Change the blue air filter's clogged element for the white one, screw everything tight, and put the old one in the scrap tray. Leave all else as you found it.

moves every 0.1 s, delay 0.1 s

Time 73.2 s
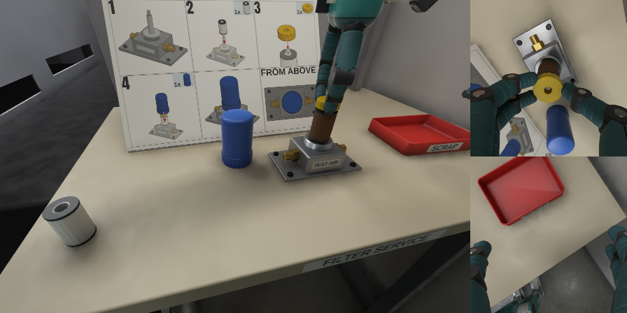C536 R598522309512593535595500468126t500425646i512574647m488574647e631496234 L534527322500600499481499402024t500522645i512481646m488480646e470473285 E500535

L499499503500448500500e500500500
L499499503500449500500
L498498503501448500500
L498498503501448500500
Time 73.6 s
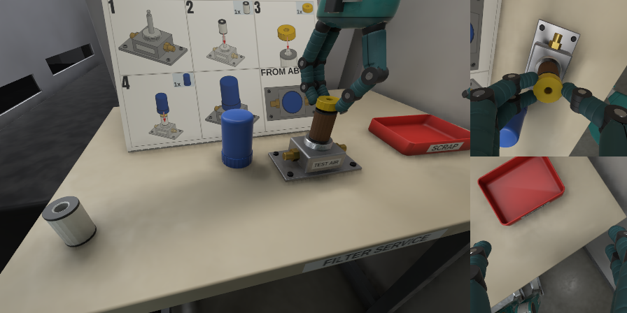C536 R598522309512593535595500468126t500425646i512574647m488574647e631496234 L534527322500600500556500417024t500522645i512481646m488480646e470474285 E500535

L498498503500449500500
L498497503500448500500e501498500
L498497503500448500500
L498499502500450500500
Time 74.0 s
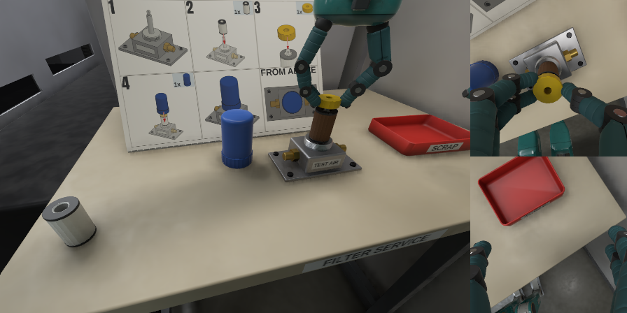C536 R598522309512593535595500468126t500425646i512574647m488574647e631496233 L534526323500600500600500491024t500522645i512480646m488480646e470475285 E500535

L499501501500467500500
L501500499500487501500
hold
L500501500500500500500
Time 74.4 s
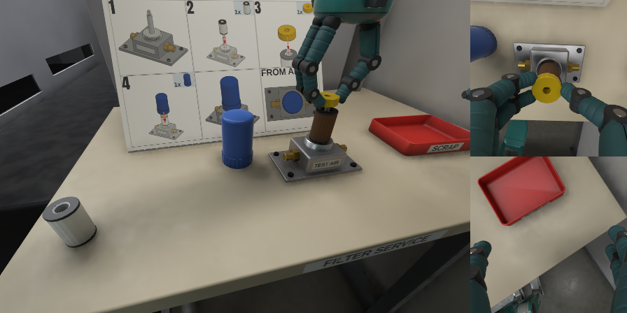C536 R598522309512593535595500468126t500425646i512574647m488574647e631496233 L534526323500600500598500521024t500521645i512480646m488479646e470476284 E500535

Rt500502500i500498500m500498500
Rt500511500i500489500m500489500 L500498500
Rt500512500i500488500m500488500 L500496500
R496500501500499500500t500510499i500489499m500489499 L500491500
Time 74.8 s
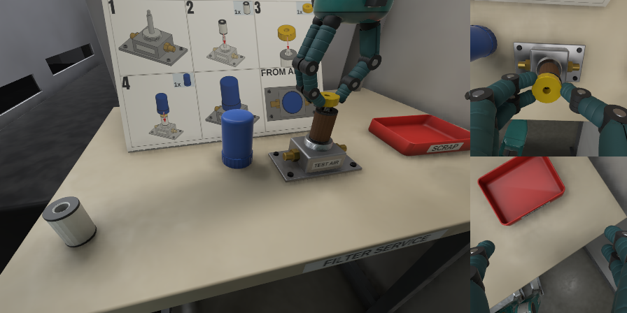C536 R598522309512593535595500468117t500432646i512566647m488566647e631496233 L534526323500600500598500521024t500521645i512480646m488479646e470476284 E500535

R490499501500497500500t500507499i500490499m500490499e500494505 L500486500
R480500502499495500500t500506500i500489500m500489500e501487509 L494484500500501500500
R471500503499493500500t500506500i500488500m500488500e499483515 L486485500501502500500
R462500504499491500500t500506500i500487500m500487500e493492522 L475487500502503500500
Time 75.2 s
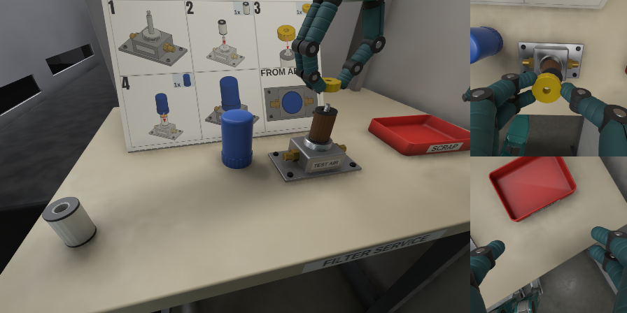C535 R591518311511593535596499471094t500442646i512553647m488553647e630490235 L532517324500600501598500518024t500521645i512480646m488479646e469470288 E500535

R456501505499489501500t500508500i500488500m500488500e488498527 L465490499503505501500
R453501505499488501500t500508500i500489500m500489500e486497529 L456493499504506501500
R453499505499488501500t500509500i500495500m500495500e482500530 L452494499505507501500
R454499505499488500500t500509500i500496500m500496500e480501529 L450495499504507501500
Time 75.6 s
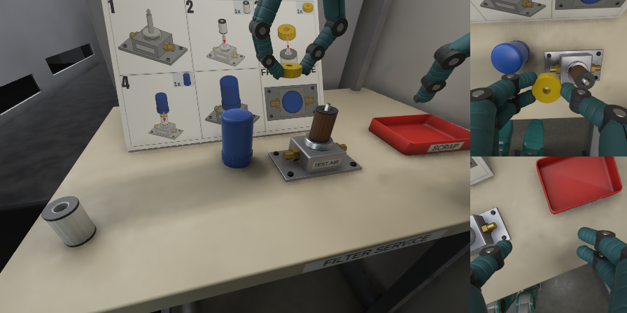C536 R572522312504594535599499490071t500451646i512539647m488539647e627490247 L515516323499600507599500512024t500521645i512480646m488479646e453476289 E500535

R454501505500488500500t500509500e480497529 L449496499504507501500e448501499
R454501505500488501500t500499500i500497500m500497500e478499528 L450496500505507501500e447491497
R454501505500488501500t500509499i500490499m500490499 L450497499504507502500e448489494
R458500505500489501500t500504500i500499500m500499500 L450494499504507502500e451493490
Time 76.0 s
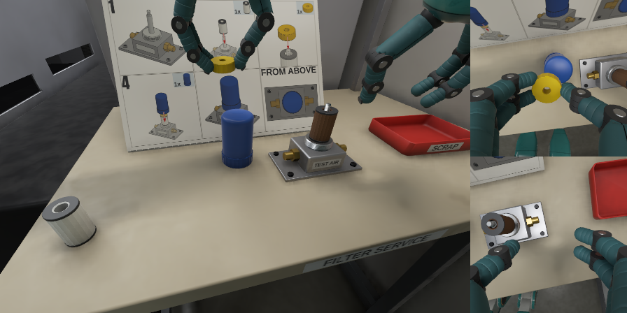C536 R551522314497594534600500508061t500458646i512536647m488536647e617490260 L493514323499599515600501501024t500521645i512480646m488479646e429476289 E500535

R464500504500491500500t500513498i500493499m500493499 L450495499504507502500e453497486
R473500503501493500500t500501500i500504500m500504500 L450496499504507502500e455497483
R483499502501496501500 L451495499504507502500
R492500500500498501500t500496501 L451496499504507502500
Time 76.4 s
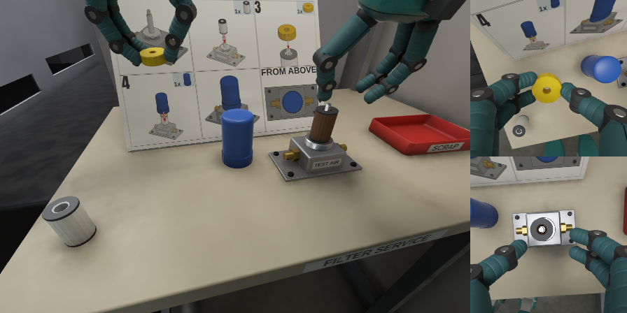C536 R536522316493594535598500521049t500466645i512532646m488532646e607492269 L471512322499598521599504490024t500521645i512480646m488479646e407473283 E500535

R498500500500499500500 L450495499505507502500
L450495500505506503500
L450496500504506503500
L455496499504506502500
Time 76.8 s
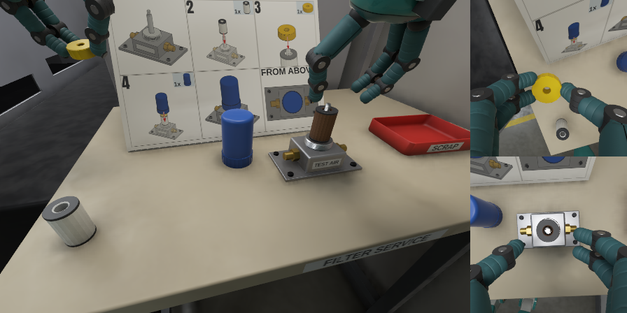C536 R535522316492594534598500522055t500463645i512535646m488535646e605492270 L448509322498596529598508481024t500521645i512480646m488479646e389471272 E500535

R500500500 L461496499504505502500
L472498499502504502500e481490478
L482499500501502501500
L491499501501501501500
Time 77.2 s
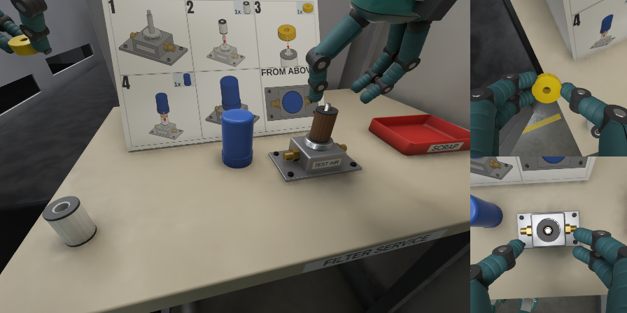C536 R535522316492594535598500522055t500463645i512535646m488535646e606492270 L433508322497594533596512474024t500521645i512480646m488479646e376468260 E500535

hold
hold
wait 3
R501500500
hold
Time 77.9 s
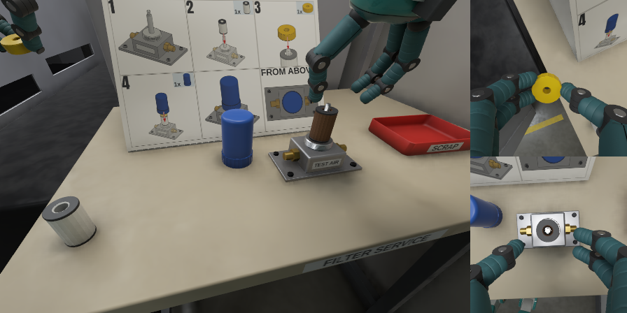C536 R535522316492594534598500522055t500463645i512535646m488535646e606492270 L432508322497594534596513474024t500521645i512480646m488479646e375467258 E500535

hold
R500503501t500503500i500498500m500498500
R499506503t500505500i500496500m500496500
R498511505t500505500
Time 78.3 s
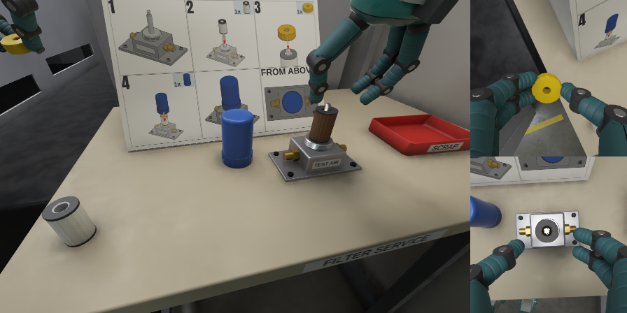C536 R535523317492594534598500522051t500466646i512534646m488534646e605493270 L432508322497594534596513474024t500521645i512480646m488479646e375467258 E500535

R498516506t500501499i500499500m500499500
R498518506t500506499i500495500m500495500
R498516506t500505500
R499512504
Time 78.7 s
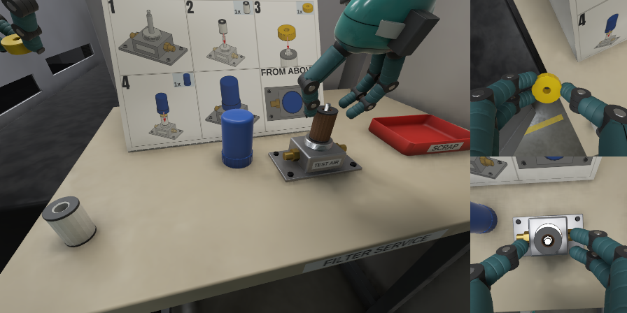C536 R534530319492594534598500522043t500470645i512530646m488530646e605495269 L432508322497594534596513474024t500521645i512480646m488479646e375467258 E500535

R499508503t500500501i500500501m500499500
Rt500504499i500496500m500496500
R500501500t500501500i500497500m500497500
Rt500504499i500497499
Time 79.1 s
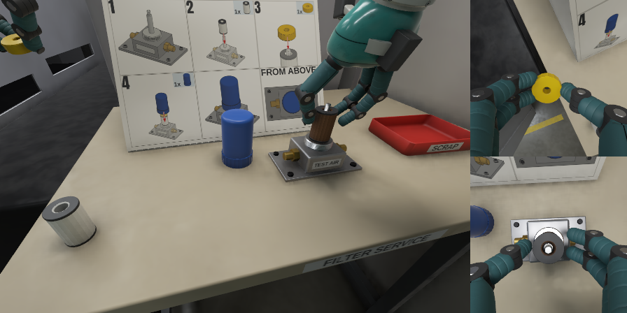C536 R534533320492594534598500522035t500474645i512526647m488526646e604497269 L432508322497594534596513474024t500521645i512480646m488479646e375467258 E500535

Rt500502500i500497500m500498500
Rt500504500i500496500m500496500
Rt500503501
Rt500499500i500496500m500496500
Rt500498500i500496500m500496500
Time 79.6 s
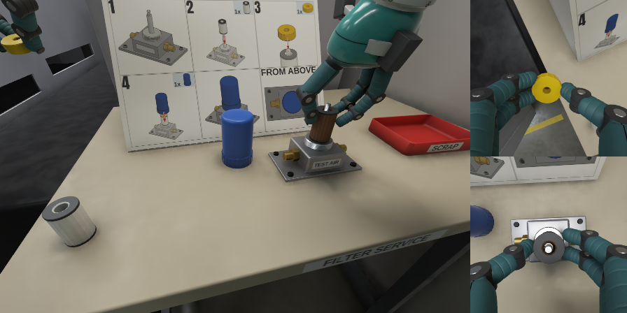C536 R534533320492594534598500522029t500477646i512522646m488522646e604497269 L432508322497594534596512474024t500521645i512480646m488479646e375467258 E500535

Ri500496500m500496500
Rt500505499i500499499m500499499
Rt500511497i500495498m500495498
Rt500516495i500491497m500491497
Ri500490497m500490497
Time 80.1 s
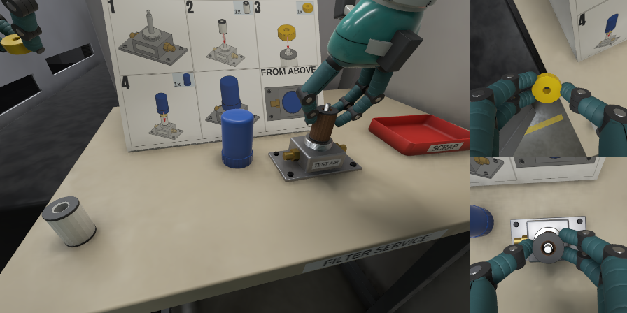C536 R534533320492594534598500522026t500477645i512520646m488520646e604497269 L432508322497594534596513474024t500521645i512480646m488479646e375467258 E500535

Ri500490497m500489497
Rt500512496i500492497m500491497
Rt500509497i500494498m500493498
hold
R500499500
R500497500t500510497
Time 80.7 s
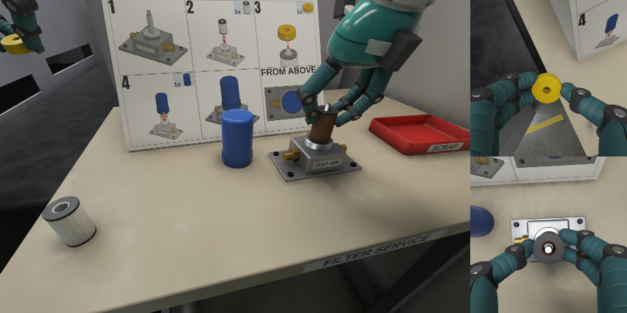C536 R534533320492594534598500522024t500478645i512519646m488520646e604497269 L432508322497594534596513474024t500521645i512480646m488479646e375467258 E500535

R500493500
R500486500
R500480500
R500474500
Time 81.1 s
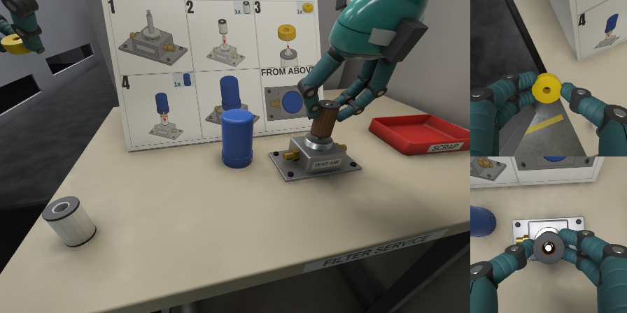C536 R534529320492594534598500522024t500478645i512519646m488520646e604495270 L432508322497594534596513474024t500521645i512480646m488479646e375467258 E500535

R500472500
R502473501500501500500e501481506
R507477503500502500500e506477504
R516485506499504500500e511482498
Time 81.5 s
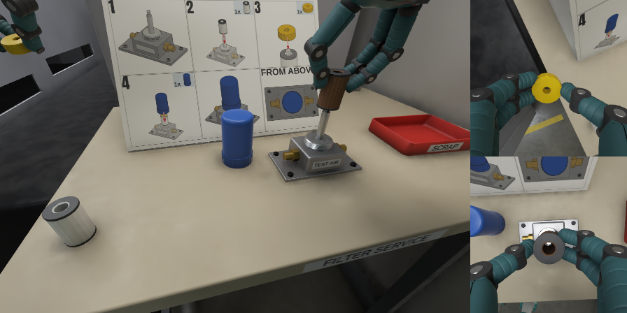C536 R534518320492594535598500522024t500478645i512519646m488520646e604488273 L432508322497594534596513474024t500521645i512480646m488479646e375467258 E500535

R526494508499506500500
R535502511500509500500 L500499500
R542510514500511500500
R545512515500512500500
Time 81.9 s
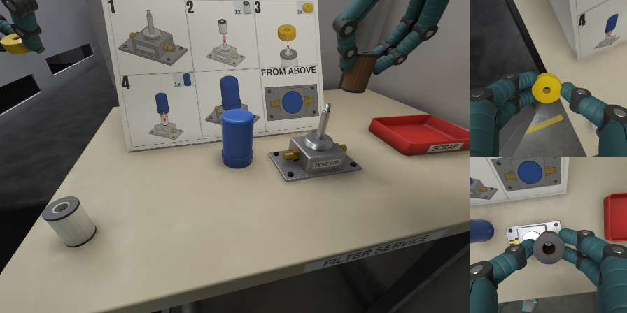C536 R545514324496594534599500512024t500478645i512519646m488520646e610483269 L432508322497594534596512474024t500521645i512480646m488479646e375467258 E500535

R546512515500512500500
R546513515500512500500
R546513515500512499500
R546513515501511499500
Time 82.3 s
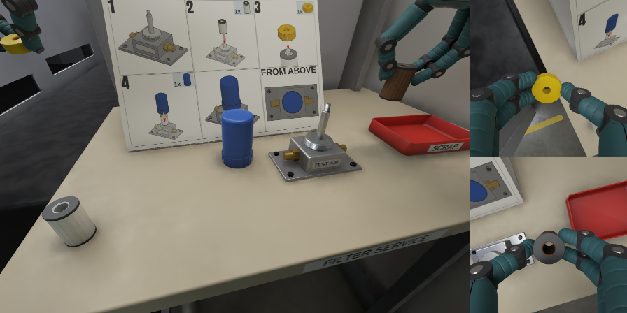C536 R566520331502594534600500494024t500478645i512519646m488520646e618483262 L431508322497594534596512474024t500521645i512480646m488479646e375467258 E500535

R544514515501511500500
R541516513501509500500
R536518511501507499500
R529520509
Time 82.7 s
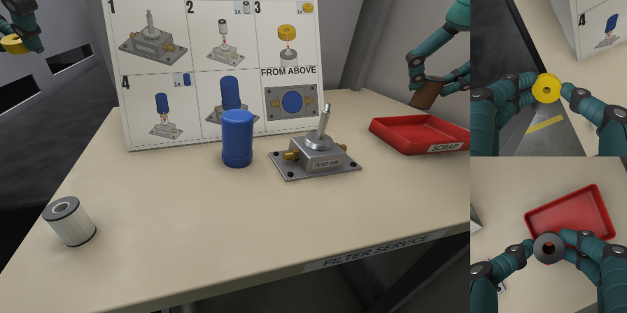C536 R585527337507594534598500478024t500478645i512519646m488520646e623483256 L431508322497594534596512474024t500521645i512480646m488479646e375467258 E500535

R521519507500502500500
R514514505
R508509502
R503505501501500499500
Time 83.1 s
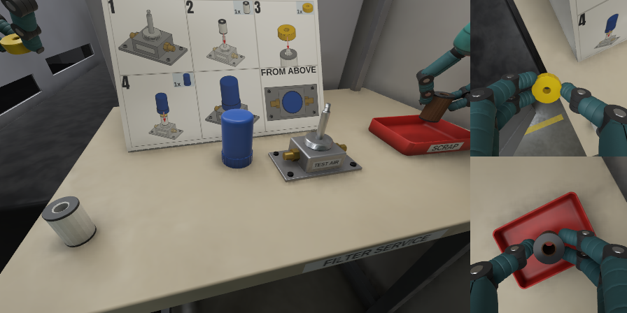C536 R595535341509594533596500474024t500478645i512519646m488520646e624485254 L431508322497594534596513474024t500521645i512480646m488479646e375467258 E500535

hold
hold
hold
R500503500499500500500
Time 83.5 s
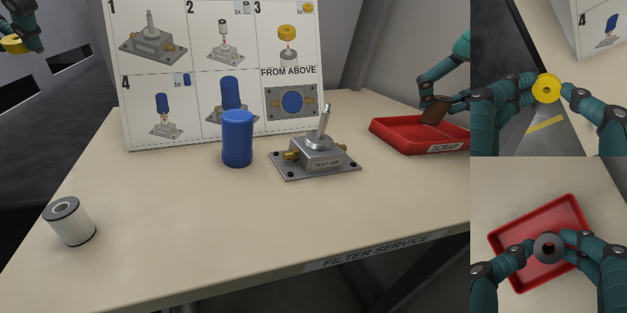C536 R596536341510593534596500474024t500478645i512519646m488520646e624486254 L431508322497594534596513474024t500521645i512480646m488479646e375467258 E500535

R500506500
R500512501498500501500
R501516501497500501500
R500515501
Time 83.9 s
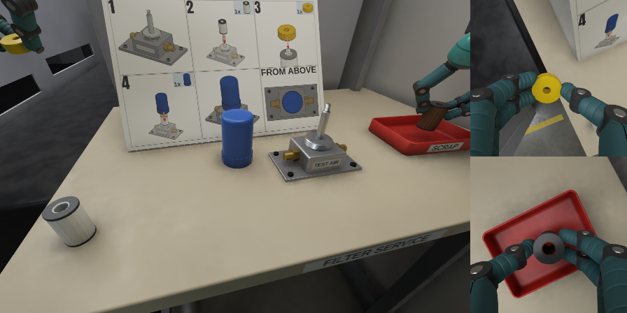C536 R596540341509594532596500474024t500478645i512519646m488520646e623487254 L431508322497594534596513474024t500521645i512480646m488479646e375467258 E500535

R500512500499500500500
R500508500
R500505500
hold
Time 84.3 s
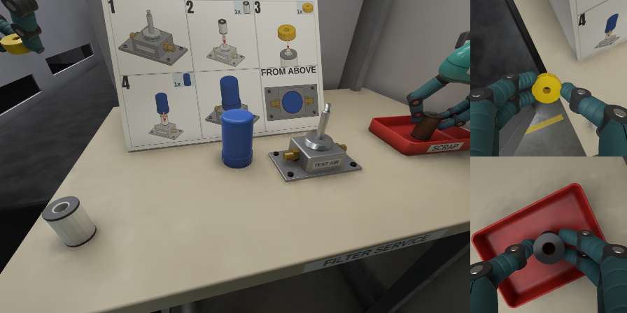C536 R596544341509595530596500474024t500478645i512519646m488520646e622489255 L432508322497594534596513474024t500521645i512480646m488479646e375467258 E500535

hold
Rt500507498i500496499m500494498
Rt500502500i500498500m500498500
Rt500499500i500501500m500501500
Rt500498500i500502500m500502500
Rt500497500i500503500m500503500
R500500500t500496500i500504500m500504500
Rt500488500i500513500m500513500
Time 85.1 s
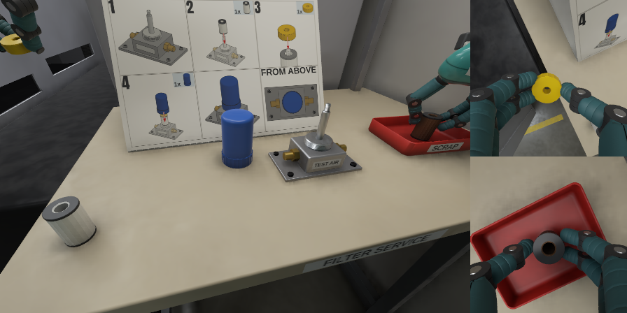C536 R596545341509595530596499474029t500475645i512521646m488522646e622489255 L432508322497594534596512474024t500521645i512480646m488479646e375467258 E500535

Ri500513500m500512500
Rm500510500
Ri500505500
hold
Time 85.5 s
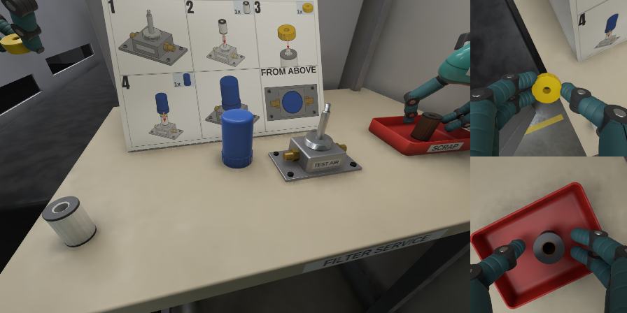C536 R596545341509595530596499474052t500464645i512533646m488534646e622489255 L432508322497594534596512474024t500521645i512480646m488479646e375467258 E500535

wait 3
R500499500
R500495500
R500490500e500499500
R499482500
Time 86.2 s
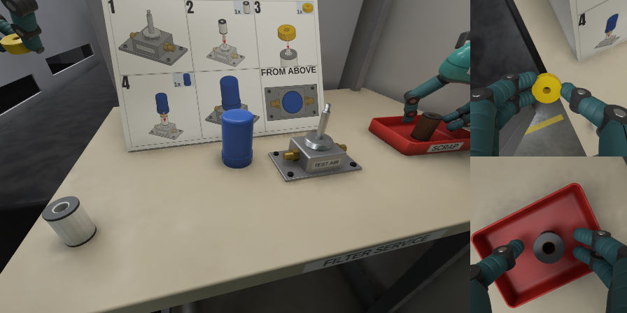C536 R596544341509595530596499474055t500463645i512535646m488536646e622489255 L431508322497594534596513474024t500521645i512480646m488479646e375467258 E500535

R496476499500499500500
R490473496499496500500
R481474492498494500500
R471479488497490500500
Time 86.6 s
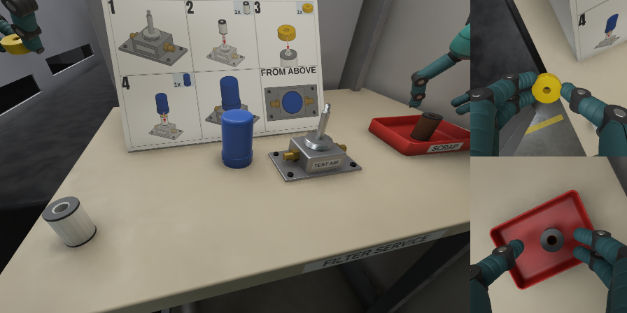C536 R593533340508595530597499478055t500463645i512535646m488536646e622485256 L431508322497594534596513474024t500521645i512480646m488479646e375467258 E500535

R462483485497487500500
R457486483497485500500
R454487482497484500500
R454488481497484501500
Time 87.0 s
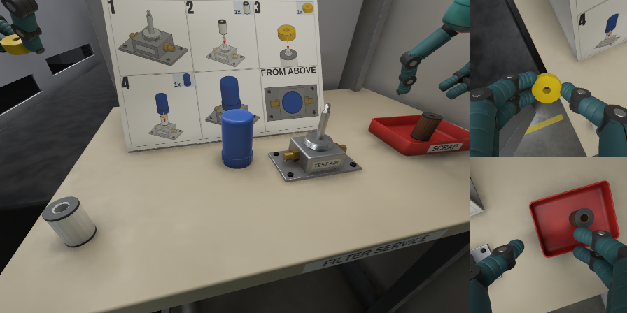C536 R578526334503596528600498495055t500463645i512535646m488536646e621483259 L431508322497594534596513474024t500521645i512480646m488479646e375467258 E500535

R454488481497484501500
R454488482497484501500
R453490482498484501500
R453492481498484501500
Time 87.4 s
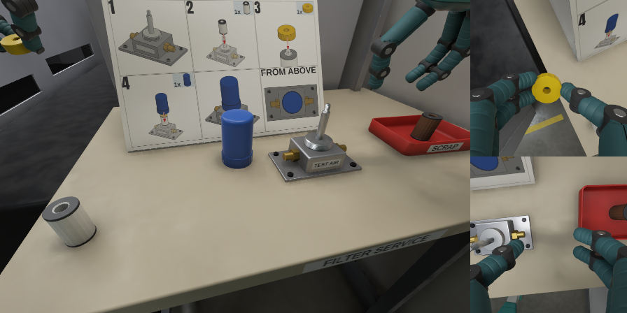C536 R558520325496597524598499520055t500463645i512535646m488536646e616483265 L432508322497594534596513474024t500521645i512480646m488479646e375467258 E500535

R454494481498483501500
R454497481499483501500e477507516
R453500481499484502500
R452502481499484502500
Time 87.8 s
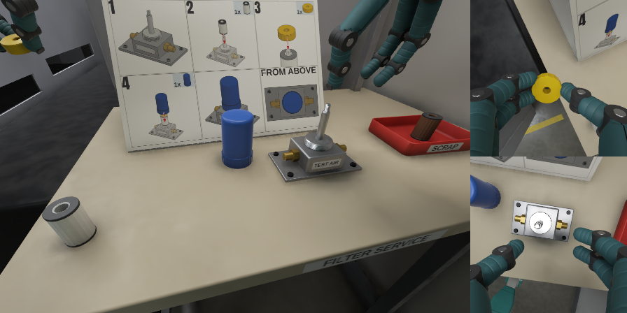C536 R537518317489597520590501544055t500463645i512535646m488536646e607484272 L432508322497594534596513474024t500521645i512480646m488479646e375467258 E500535

R453504481500483502500
R453507480500483502500
R454508481500484502500
R454509482501484503500
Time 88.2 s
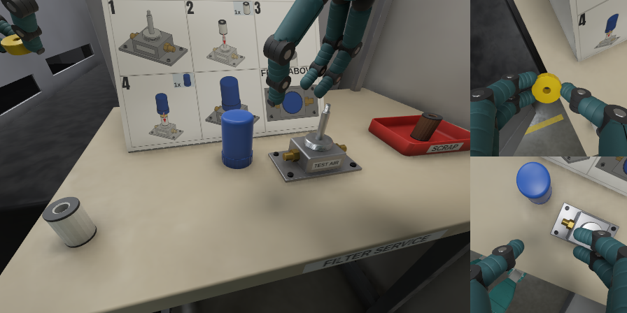C536 R516519308482597516575503566055t500463645i512535646m488536646e594487279 L432508322497594534596513474024t500521645i512480646m488479646e375467258 E500535

R454510481501483503500
R454511480501483502500
R454511482502484503500
R455512482502485503500e467512504
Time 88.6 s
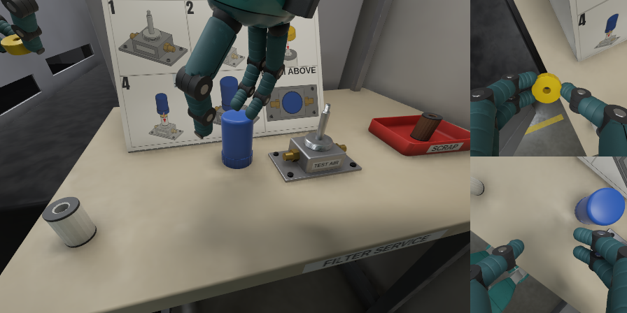C536 R495524299475596512556504583055t500463645i512535646m488536646e580490283 L432508322497594534596513474024t500521645i512480646m488479646e375467258 E500535

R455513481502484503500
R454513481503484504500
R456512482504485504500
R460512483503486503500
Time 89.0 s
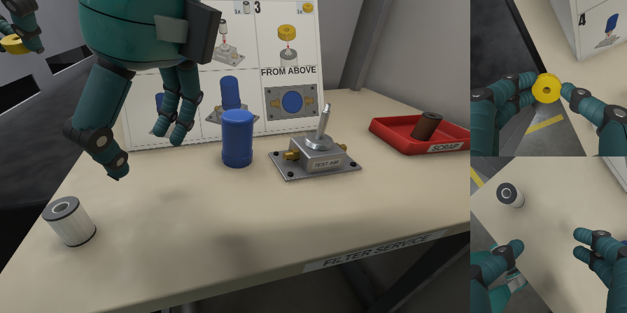C536 R474529291468594509535503594055t500463645i512535646m488536646e565494285 L431508322497594534596513474024t500521645i512480646m488479646e375467258 E500535

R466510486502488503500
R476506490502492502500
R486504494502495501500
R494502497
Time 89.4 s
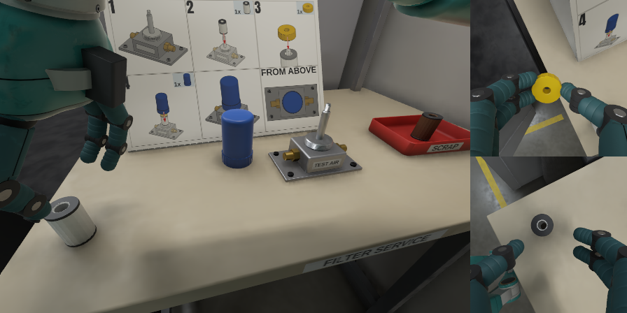C536 R459533284463593506517500599055t500463645i512535646m488536646e554496284 L431508322497594534596513474024t500521645i512480646m488479646e375467258 E500535

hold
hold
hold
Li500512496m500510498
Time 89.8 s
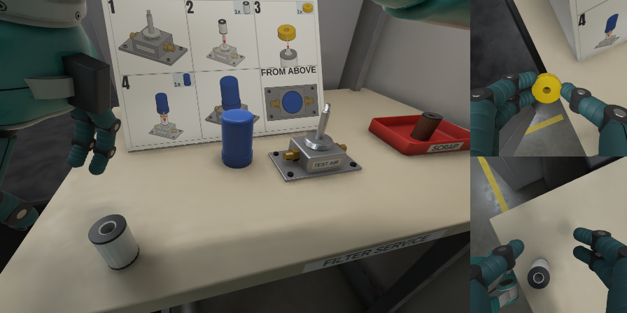C536 R457534284463593506515499599055t500463645i512535646m488536646e552496284 L432508322497594534596513474024t500521645i512480646m488479646e375467258 E500535

hold
R502500500
R505500498
R511500495
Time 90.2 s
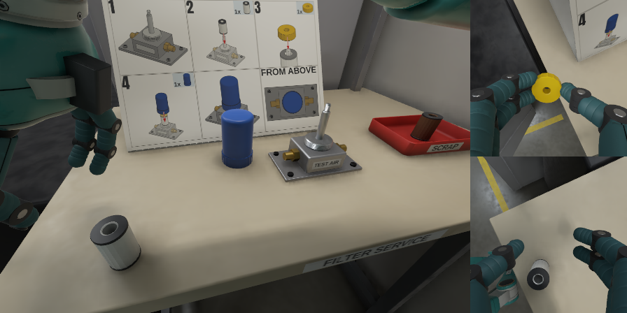C536 R458534284463593506515499599055t500463645i512535646m488536646e553496284 L431508322497594534596512474024t500521645i512480646m488479646e375467258 E500535

R519499492499500499500
R525499489499500498500e519505499
R528500488499500498500e520505498
R524500489499500498500e519503498
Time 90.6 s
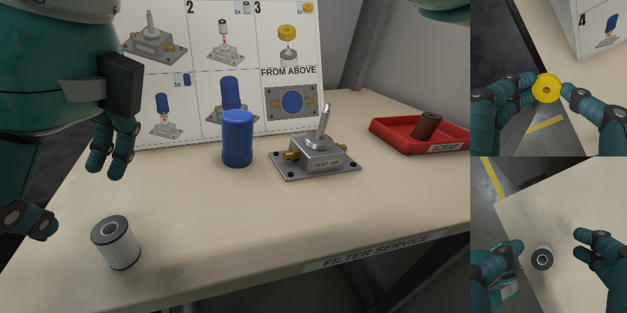C536 R467533279464593506515500599055t500463645i512535646m488536646e562498284 L432508322497594534596512474024t500521645i512480646m488479647e375467258 E500535

R517499492
R510500495500500499500
hold
R501500500
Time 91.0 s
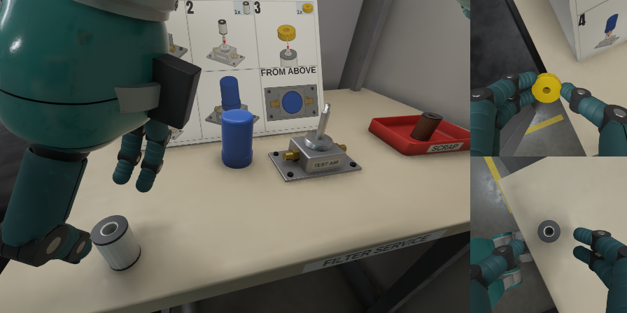C536 R474533277466594505515500599055t500463645i512535646m488536646e566498283 L431508322497594534596513474024t500521645i512480646m488479647e375467258 E500535

hold
hold
R499503501
R497506501
R496509501
